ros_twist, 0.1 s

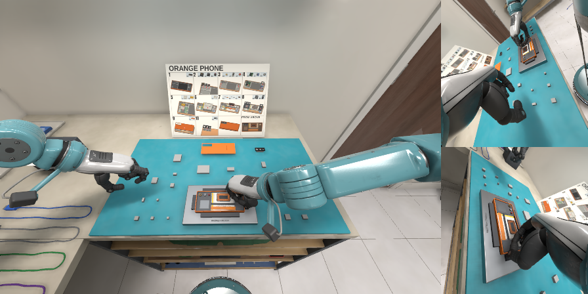R 365 -54 28, 0 1 -100, 66 75 1, 0, tips 17 40 106, 20 51 106, 6 43 74. L 381 246 95, 0 0 -100, -43 90 0, 14, tips 17 -27 106, 18 -67 108, 6 -43 74. Base. Head 0 46. Camera 166 0 468, 70 0 -72, 0 -100 0

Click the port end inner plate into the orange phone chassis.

right_twist: {linear: {x: -0.001, y: 0.002, z: 0.006}, angular: {x: 0.00, y: 0.00, z: 0.00}}
right_gripper: {position: 0.000}
right_thumb: {thumb_x: -0.001, thumb_y: 0.032, thumb_z: -0.035}
right_index: {index_x: 0.000, index_y: -0.032, index_z: -0.026}
right_middle: {middle_x: 0.000, middle_y: 0.000, middle_z: 0.010}
left_twist: {linear: {x: 0.000, y: 0.000, z: 0.000}, angular: {x: 0.00, y: 0.00, z: 0.00}}
left_gripper: {position: 0.014}
left_thumb: {thumb_x: 0.000, thumb_y: 0.000, thumb_z: 0.000}
left_index: {index_x: 0.000, index_y: 0.000, index_z: 0.000}
left_middle: {middle_x: 0.000, middle_y: 0.000, middle_z: 0.000}
cmd_vel: {linear: {x: 0.000, y: 0.000}, angular: {z: 0.00}}
head: {pan: 0.00, tilt: 0.00}
